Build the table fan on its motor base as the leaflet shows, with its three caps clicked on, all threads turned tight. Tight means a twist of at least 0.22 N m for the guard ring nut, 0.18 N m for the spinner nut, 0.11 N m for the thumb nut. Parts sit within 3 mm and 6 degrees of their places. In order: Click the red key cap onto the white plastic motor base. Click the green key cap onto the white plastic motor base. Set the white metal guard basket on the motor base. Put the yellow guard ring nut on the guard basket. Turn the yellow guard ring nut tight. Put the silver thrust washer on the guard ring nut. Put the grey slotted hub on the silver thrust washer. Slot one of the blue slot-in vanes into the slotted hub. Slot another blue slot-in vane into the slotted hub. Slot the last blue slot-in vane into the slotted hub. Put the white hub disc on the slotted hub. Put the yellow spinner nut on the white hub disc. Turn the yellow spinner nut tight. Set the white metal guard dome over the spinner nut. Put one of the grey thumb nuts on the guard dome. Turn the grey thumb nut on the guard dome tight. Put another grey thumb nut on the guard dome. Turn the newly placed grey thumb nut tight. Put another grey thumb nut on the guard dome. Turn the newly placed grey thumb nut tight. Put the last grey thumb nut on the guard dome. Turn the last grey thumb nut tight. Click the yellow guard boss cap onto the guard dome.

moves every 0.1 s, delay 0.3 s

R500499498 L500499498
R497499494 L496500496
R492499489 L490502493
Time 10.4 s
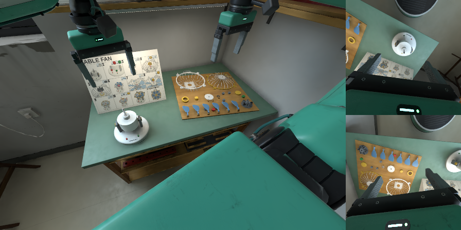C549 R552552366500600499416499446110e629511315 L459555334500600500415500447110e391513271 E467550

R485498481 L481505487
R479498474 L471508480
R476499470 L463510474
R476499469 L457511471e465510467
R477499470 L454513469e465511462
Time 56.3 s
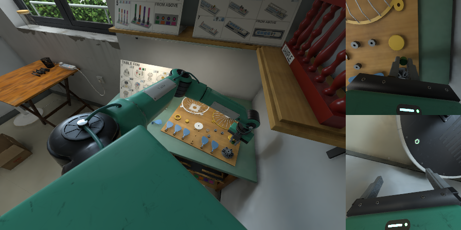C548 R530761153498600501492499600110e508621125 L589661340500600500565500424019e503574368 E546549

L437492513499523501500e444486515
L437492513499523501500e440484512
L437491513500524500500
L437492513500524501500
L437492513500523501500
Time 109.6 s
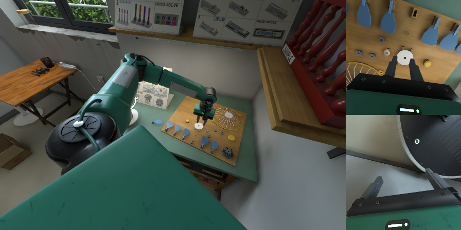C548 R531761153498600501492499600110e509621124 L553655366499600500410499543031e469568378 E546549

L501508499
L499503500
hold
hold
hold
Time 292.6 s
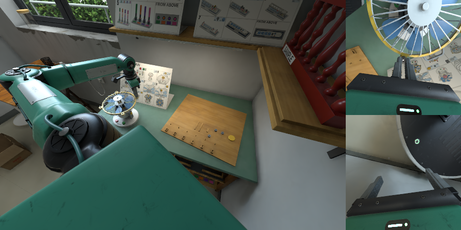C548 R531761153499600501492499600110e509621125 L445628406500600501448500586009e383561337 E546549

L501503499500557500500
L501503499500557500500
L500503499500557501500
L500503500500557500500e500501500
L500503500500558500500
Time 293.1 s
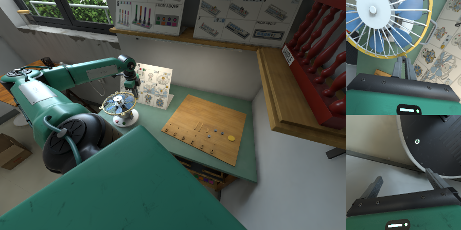C548 R531762153499600501492499600110e509621125 L445629406501600501538499593009e383561338 E546549

L500503500500558500500
L500503500500557500500e500499500
L501503500500557500500
L501503499501557500500e500503499
L501503499501557500500
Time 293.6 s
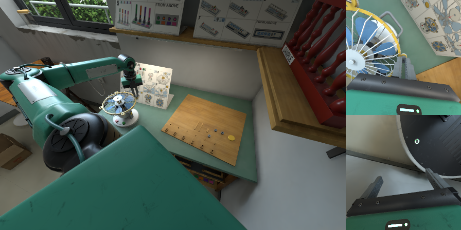C548 R531761153499600501492499600110e509621125 L445629406501600500599499514009e383560338 E546549

L501503499500557500500
L501503499500557501500
L501503499500557500500e500500500
L501503499500557500500
L501503499500557500500
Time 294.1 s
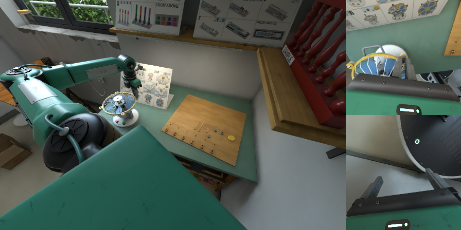C548 R531761153499600501492499600110e509621125 L445629406500600501562500421009e383560338 E546549

L501503499500557501500e500502499
L501503499500557501500
L501503499500557500500
L500503499499557500500
L500503499500557501500e500500500
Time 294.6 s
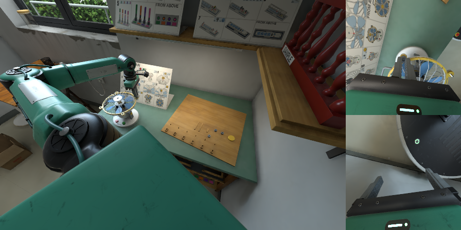C548 R531761153499600501492499600110e509621125 L445629407500600501463501407009e383561338 E546549

L500503499500557501500
L500503499500557500500
L500503499500557500500e500502499
L500503499500557501500
L500503499500553501500
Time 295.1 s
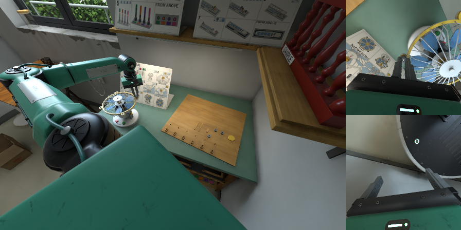C548 R531761153499600501492499600110e509621125 L445629407500600501401500485009e383559338 E546549

L500503499500533500500
L500503499500513500500
hold
hold
L500500499
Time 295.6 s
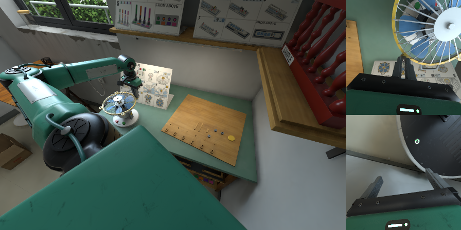C548 R531761153499600501492499600110e509621125 L445629407501600501415500553009e383560338 E546549

L500497499499497501500
L500497499499477500500e500502500
L501497499500456500500
L501498499500447500500
L501499499500444500500e500503499
L501499499500444500500
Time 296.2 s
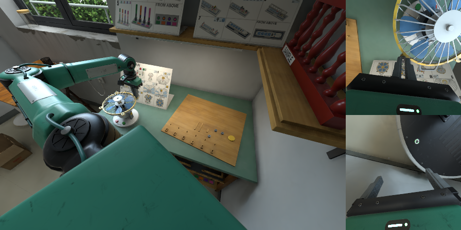C548 R531761153499600501492499600110e509621124 L445628406500600500406500533009e383560337 E546549

L501499500500444500500
L500500499500444500500
L500499499500444500500e500503499
L501499499500445500500
L501499500500444500500
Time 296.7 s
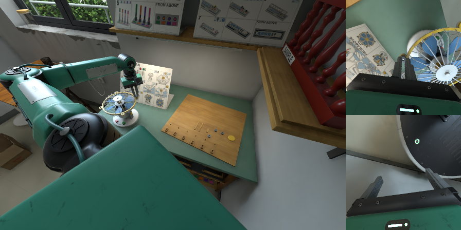C548 R531761153499600501492499600110e509621124 L445628406500600500424500435009e383560338 E546549

L500500499500445500500
L501499499500445500500e500501500
L501499499500444500500
L501499499500444500500
L501499499500445500500e500503499
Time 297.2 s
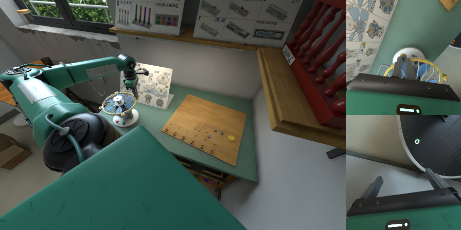C548 R531761153499600501492499600110e509621125 L444629406500600500517500401009e383560338 E546549

L501499499500444500500
L501499500500444500500
L500499499500444500500
L501499499500444500500e500503499
L501499499500444500500
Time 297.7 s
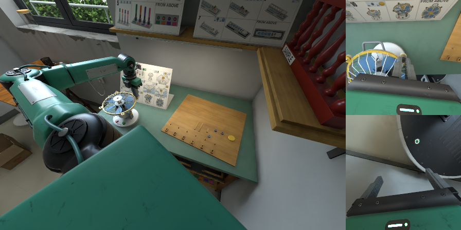C548 R531761153499600501492499600110e509621125 L445629406501600500594499466009e383561337 E546549

L500499500500444500500
L500499500500445501500e500502500
L501499500500445500500
L501499499500444500500
L500499499499444500500
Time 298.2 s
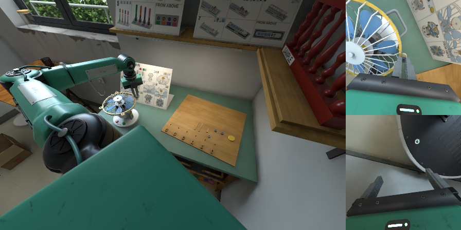C548 R531761153499600501492499600110e510621125 L445629406501600501577499564009e383562337 E546549

L501499499499444500500e500500500
L501499500500445500500
L501500499500448500500
L500503499500468500500e501502501
L501504499500492500500
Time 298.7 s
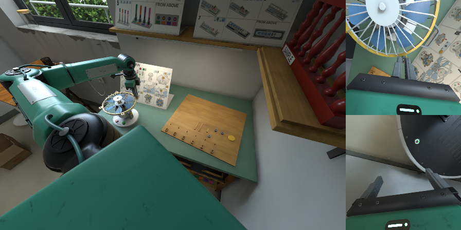C548 R531761153499600501492499600110e509621125 L445628406500600500483500599009e383561337 E546549

L501503500500521500500
L500503500500544500500
L500503500500555500500e500502499
L501503499500557500500
L501503499500557500500
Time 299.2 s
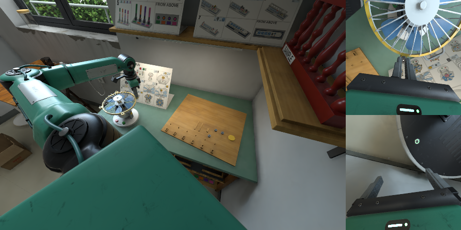C548 R531761153499600501492499600110e509621125 L445629406500600501467500594009e383560338 E546549

L501503499500557501500
L501503499500557501500e500501500
L501503499500557500500
L501503499500557500500
L501503499500557500500e500499500
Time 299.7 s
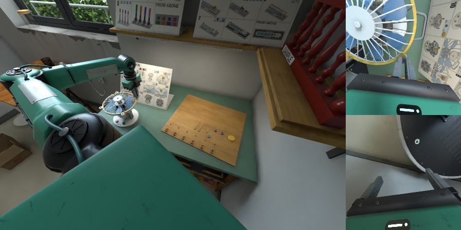C548 R531761153499600501492499600110e509621125 L445629406500600500564500577009e383561338 E546549

L501503499500557500500
L501503499500558500500
L500503499500558500500e500502499
L500503498500557500500
L500503498500557500500
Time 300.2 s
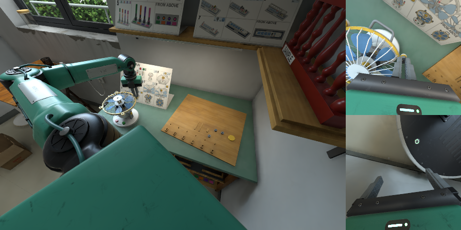C548 R531761153499600501492499600110e509621125 L445629407500600500598500483009e383560338 E546549

L500503498500557501500
L500503499500557501500e501501501
L500503499500557501500
L500503499500557500500
L500503499500557500500e500499500
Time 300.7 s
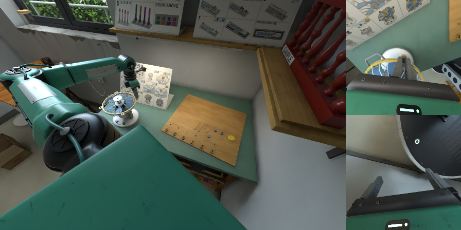C548 R531761153499600501492499600110e509621125 L445629406500600501534501406009e383560338 E546549

L500503499500556501500
L499503499500557501500e500502499
L499503499500557501500
L500503499500557500500
L500503499500557501500
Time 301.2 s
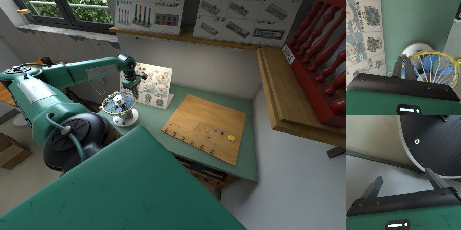C548 R531761153499600501492499600110e509621125 L445629406500600501436501423009e383560338 E546549

L500503499500557501500e501501501
L500503500500557501500
L500503500499553500500
L500503500499534500500
hold
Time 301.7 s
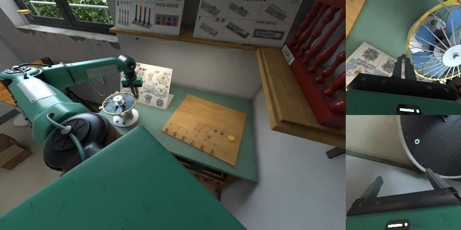C548 R531761153499600501492499600110e509621125 L445629406500600501401500516009e383560338 E546549

hold
hold
L500500500
L500497500500497500500
L500497499500478500500e499503498
L501497498500457500500
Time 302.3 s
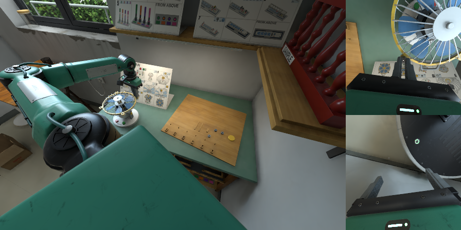C548 R531761153499600501492499600110e509621125 L445629406500600500415500553009e383559338 E546549

L502498499501447500500
L501499499500444500500e500503499
L501499500500444500500
L500499500500444500500
L500500499500444500500
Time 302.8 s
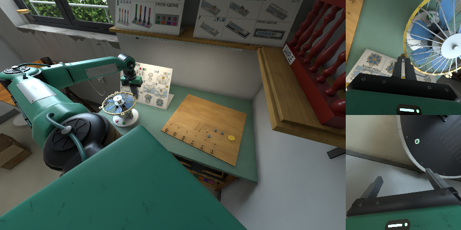C548 R531761153499600501492499600110e509621125 L445629406500600501400500493009e383560337 E546549

L501499499500445500500e500501500
L501499499500445500500
L501499500500444500500
L501499499500444500500e500502499
L501499499500444500500
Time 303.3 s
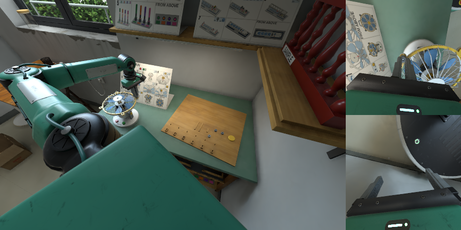C548 R531761153499600501492499600110e509621124 L445628406500600500456500410009e383560338 E546549

L501499499500444500500
L500499499500445500500e500500500
L501499500500445500500
L501499499500444500500e500504499
L501499499500444500500
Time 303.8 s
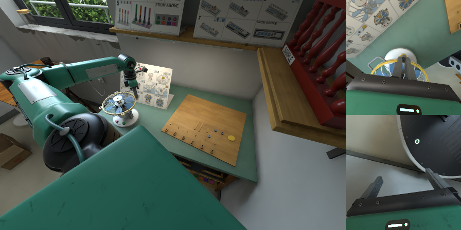C548 R531761153499600501492499600110e509621125 L445629406500600500556500417009e383560338 E546549

L501499500500444500500
L500500499500445500500
L501499499500445500500e499503498
L501499499500444500500
L501499500500444500500
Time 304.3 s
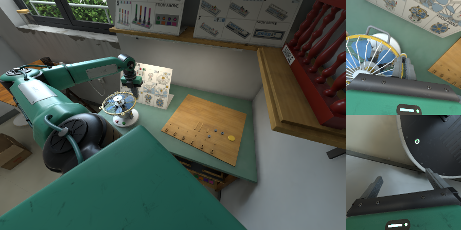C548 R531761153499600501492499600110e510621125 L445629406501600500600500507009e383560337 E546549

L500499499500444501500
L500499499500445500500e500501500
L501499499500445500500
L501499500500444500500e500504499
L501499500500444500500
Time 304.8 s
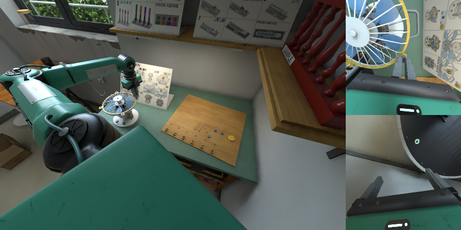C548 R531761153499600501492499600110e509621125 L445629406500600501544499590009e382561337 E546549

L500500500500448500500
L500503499499467500500
L501504499500492500500
L501503499500523500500
L501503499500548500500e500502500
